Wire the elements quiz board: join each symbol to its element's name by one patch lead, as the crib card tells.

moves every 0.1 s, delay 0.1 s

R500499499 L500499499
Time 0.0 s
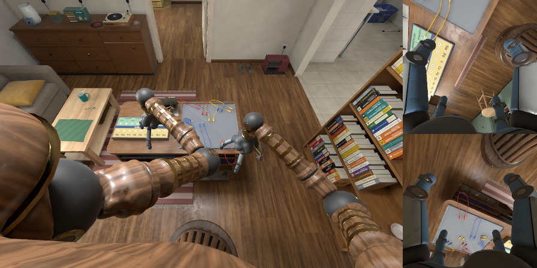C556 R554712359500600500405500531195t500390679i609500679m500609679r391500679e615648275 L435709393500600500595500469196t500610679i610500679m500390679r390500679e503645314

Ri503500499r497500499
Ri513500494r487500494
Ri523500489r477500489
Ri526500486r474500486
Ri522500486r478500486
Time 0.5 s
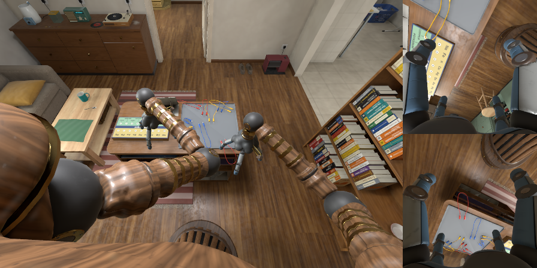C556 R554712359500600500405500531195t500390679i631500669m500609679r369500669e615648275 L435709393500600500595500469196t500610679i610500679m500390679r390500679e503645314

Ri515500488r485500488
hold
hold
hold
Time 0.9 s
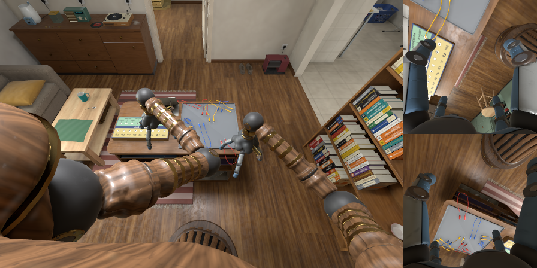C556 R554712359500600500405500531195t500390679i645500658m500609679r355500658e615648275 L435709393500600500595500469196t500610679i610500679m500390679r390500679e503645314

B502502502
B507507506
B514515510
B521523515
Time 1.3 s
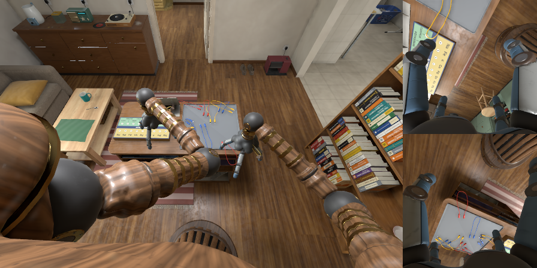C556 R553712360499600500405499531195t500390679i646500657m500609679r354500657e614648277 L435709394499600500595501469196t500610679i610500679m500390679r390500679e502645316

B528529521
B533534526
B536539528
L499499498 B539543530
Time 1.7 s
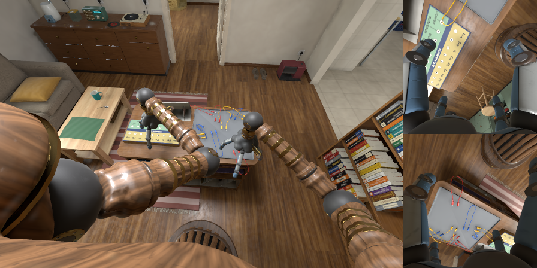C556 R553712359500600500405500531195t500390679i646500657m500609679r354500657e615648275 L435710393500600500595500469196t500610679i610500679m500390679r390500679e502645314

B541544532
B541545533
B540544532
B539542531
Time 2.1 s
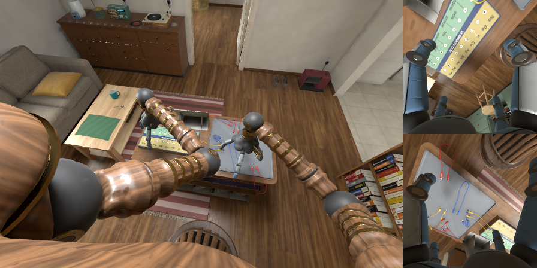C556 R554712359500600500405500531195t500390679i646500657m500609679r354500657e615648274 L435709392500600500595500469196t500610679i610500679m500390679r390500679e503645313

B537539529
B533535526
B527530522
B522524517
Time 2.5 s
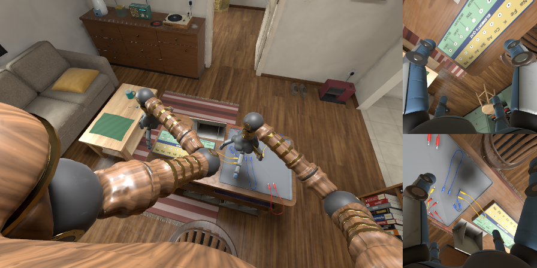C557 R554712358500600499405500531195t500390679i646500657m500609679r354500657e616648273 L435710391500600500595500469196t500610679i610500679m500390679r390500679e504645312

B516516512
B508508507
hold
hold
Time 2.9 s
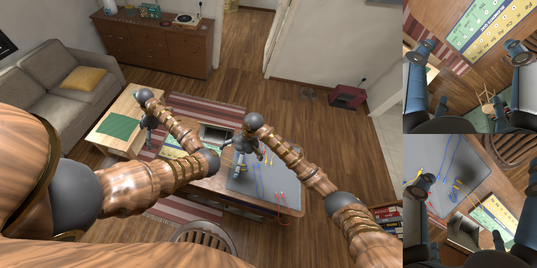C556 R554712358500600500405500531195t500390679i646500657m500609679r354500657e616648273 L436709391500600500595500469196t500610679i610500679m500390679r390500679e504645312

hold
R499500500
hold
hold
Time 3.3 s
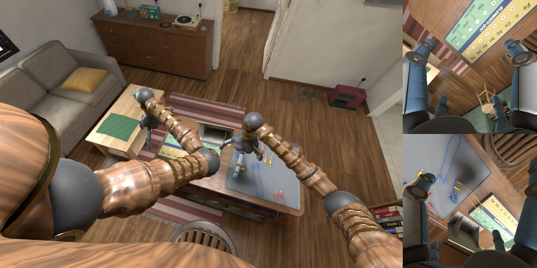C556 R554712359500600500405500531195t500390679i646500657m500609679r354500657e615648275 L435709393500600500595500469196t500610679i610500679m500390679r390500679e503645314

hold
hold
hold
hold
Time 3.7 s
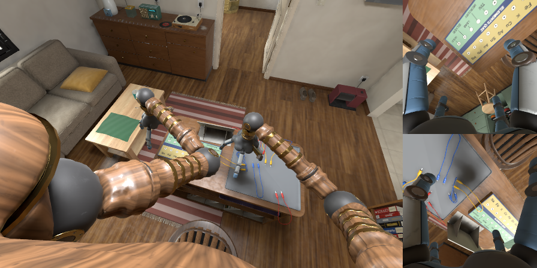C556 R554712359500600500405500531195t500390679i646500657m500609679r354500657e615648274 L435709392500600500595500469196t500610679i610500679m500390679r390500679e503645313

R505497500t500505500m500495500
R512495501499500500500t500511500m500490500
R522491502498500499500t500512500m500489500
R531487503498500498500t500510500m500489500
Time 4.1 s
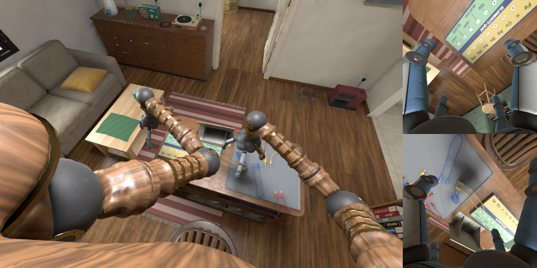C556 R559710359501600498405501531180t500401679i646500657m500600679r354500657e618647274 L435709393500600500595500469196t500610679i610500679m500390679r390500679e503645314

R539483503497500498500t500506500m500489500
R545481503497500499500t500505500m500489500
R547480504497500499500t500505500m500489500
R547480504496500498500t500506500m500489500e520479506
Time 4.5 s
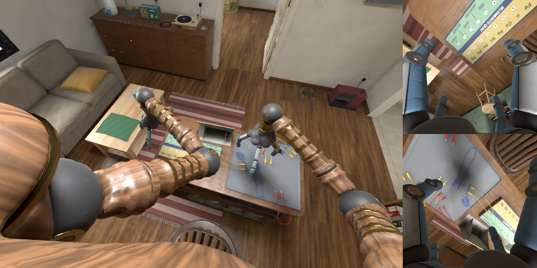C556 R578702361502600494405504531158t500409679i646500657m500587679r354500657e626641273 L435709392500600500595500469196t500610679i610500679m500390679r390500679e503645314

R547480505496500497500t500507500m500489500e526469510
R548479505496500498500t500508500m500489500e528464510
R548479505496500498500t500508500m500490500e524467507
R547480505497500498500t500508500m500496500e523464508
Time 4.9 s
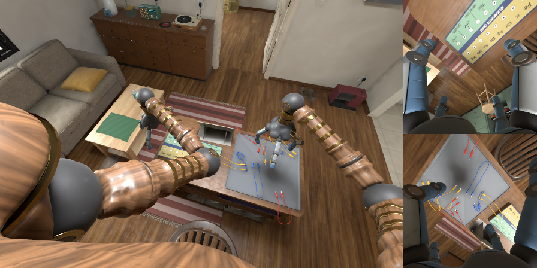C556 R600693364506599488405509530136t500418679i646500657m500574679r354500657e637627276 L435709392500600500595500469196t500610679i610500679m500390679r390500679e503645313

R546480504497500498500t500508500m500496500e521465508
R545480504497500498500t500508500e514472507
R539482503497500498500t500497500m500498500
R533485503497500498500t500506499i498500502m500486498r502500502
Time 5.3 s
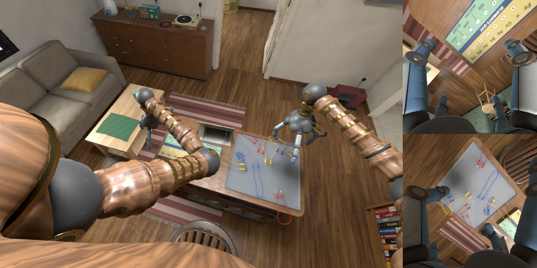C556 R620686366508598484405513529125t500426679i646500657m500570679r354500657e645615277 L435709392500600500595500469196t500610679i610500679m500390679r390500679e503645313

R523489502t500502500i501500500m500499500r499500500
R513492501499500499500t500505500m500502500
R506496500t500502500
hold
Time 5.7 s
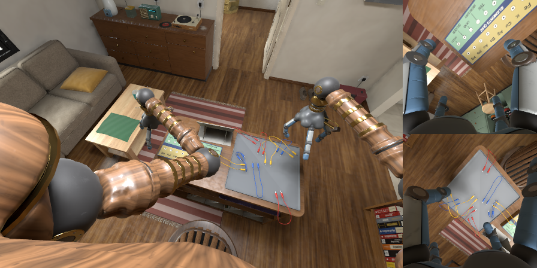C556 R628682367509598481405514529120t500429679i647500657m500569679r353500657e646612278 L435709392500600500595500469196t500610679i610500679m500390679r390500679e503645313

hold
hold
hold
hold
R497498498
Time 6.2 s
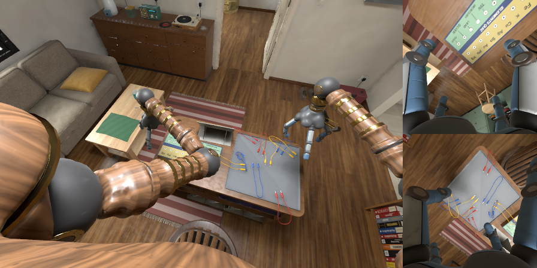C556 R628682367509598481405515529120t500430679i647500657m500569679r353500657e646612278 L435709392500600500595500469196t500610679i610500679m500390679r390500679e503645313

hold
hold
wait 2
L499499501
L499498503501501500500
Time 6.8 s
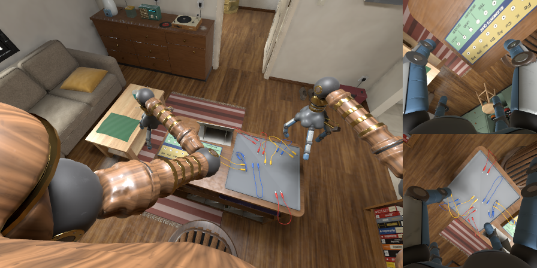C556 R628682366509598481405515529120t500430679i647500657m500570679r353500657e646612278 L435709392500600500595500469196t500610679i610500679m500390679r390500679e503645314

L500496506502503500500
L500495509502504500500
L501494511502505499500
L501493514503506499500e494501507
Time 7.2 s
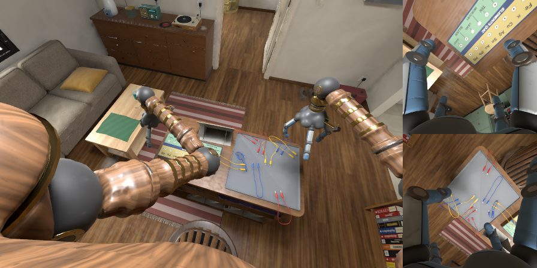C556 R628682366509598481405515529120t500430679i647500657m500570679r353500657e646612278 L435708396500600502594501465196t500610679i610500679m500390679r390500679e502645315

L502491517504507500500e493502506
L502489519504507500500e494500507
L503487521505508500500e493498508
L504487523506510500500e493499508
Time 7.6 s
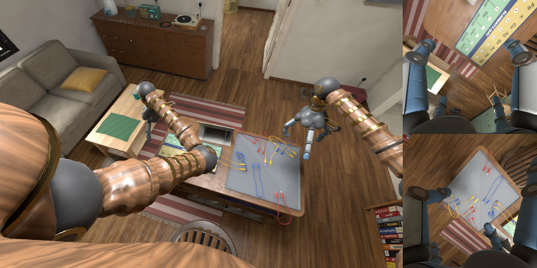C556 R628682366509598482405515529120t500430679i647500657m500570679r353500657e646612277 L437703405501600507589503455196t500610679i610500679m500390679r390500679e499645317

L505486524506511500500e492499509
L506484526506512500500e491499510
L506482527506513500500e490498510
L507482527507514500500e489499510
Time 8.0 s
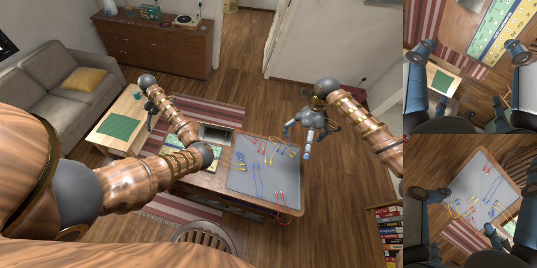C556 R628682366509598482405515529120t500430679i647500657m500570679r353500657e646612277 L440696417502599515580508440196t500610679i610500679m500390679r390500679e495645321

R498499499 L508481528507515501500e489499510
L510481528507516502500e489499510
L511480528507517502500e488499510
L512480527507517502500e487499510
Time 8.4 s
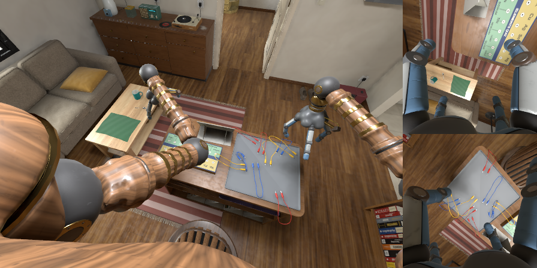C556 R627682366509598482405515529120t500430679i647500657m500570679r353500657e646612277 L444688430504597523563516424196t500610679i610500679m500390679r390500679e490645325

L513481526507518502500e486499510
L514482524507519503500e485500509
L515483522507520504500e485500509
L516484521506521504500e485499509
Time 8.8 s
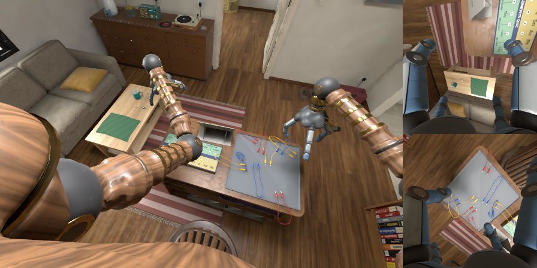C556 R627682366509598482405515529120t500430679i647500657m500570679r353500657e646612277 L451680442507595530537525411196t500610679i610500679m500390679r390500679e484645329

L517486519506521504500e483499510
L518489517505522504500e483500509
L518492515505522504500e483499509
L518494512504522505500e483499508
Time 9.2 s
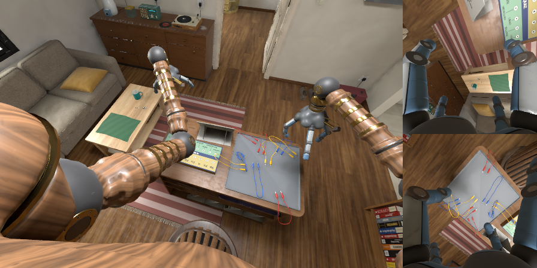C556 R627682366509598482405515529120t500430679i647500657m500570679r353500657e646612277 L460674450511594533504533406196t500610679i610500679m500390679r390500679e477645332

L519497509503523505500e482500508
L519501506503523505500e481501507
L518504504502523505500e482500506
L518507502501523505500e482498507
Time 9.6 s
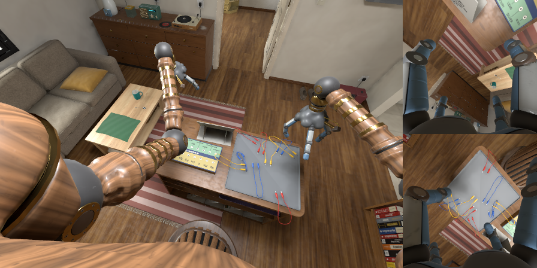C556 R627682366509598481405515529120t500430679i647500657m500570679r353500657e646612277 L469674455514594533468535412196t500610679i610500679m500390679r390500679e469645334

L518508500501524505500e483498507
L520508499502526505500e484497507
L522507499502527505500e485496508
L523504500503528505500e486494510
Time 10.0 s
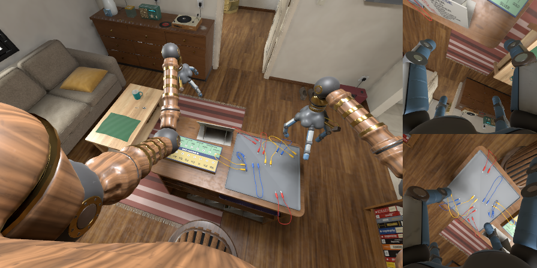C556 R627682366509598481405515529120t500430679i647500657m500570679r353500657e646612277 L478678455516595528434531432196t500610679i610500679m500390679r390500679e462645336

L525501501504529505500e488492511
L526498501504531505500e489489512
L527497501505532505500e490488514
L526497501506532505500e490488514
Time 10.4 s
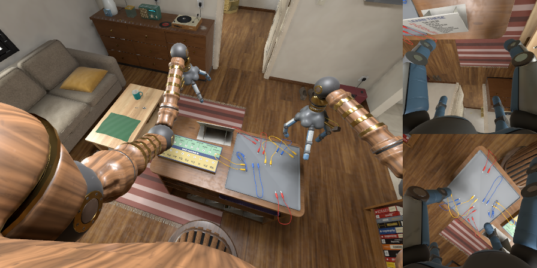C556 R627682366509598482405515529120t500430679i647500657m500570679r353500657e646612277 L490679456520595524408526472196t500610679i610500679m500390679r390500679e456642340

L524497500506532506500e491487514
L520498499505531506500e491486514
L517502497504530505500e491486513
L514504496504530505500e490486512
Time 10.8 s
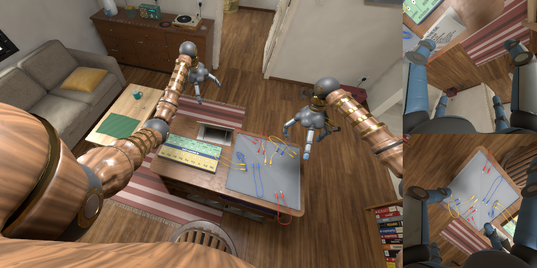C556 R627682366509598481405515529120t500430679i647500657m500570679r353500657e646612277 L500679456521595522404516521196t500610679i610500679m500390679r390500679e452638345

L510507495504529506500e490487511
L506508494503527505500e491487511
L503511493502525505500e491488510
L500512493501524505500e491487510
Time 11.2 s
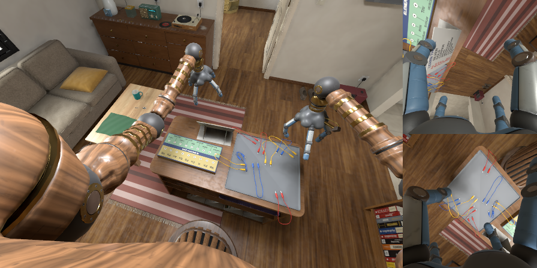C556 R627682366509598481405515529120t500430679i647500657m500570679r353500657e646612277 L505683454520596517421506561196t500610679i610500679m500390679r390500679e446634348

L497513493501523505500e492488510
L495513493501522505500e492488509
L492515492500521504500e492489508
L490515492499520504500e493488508
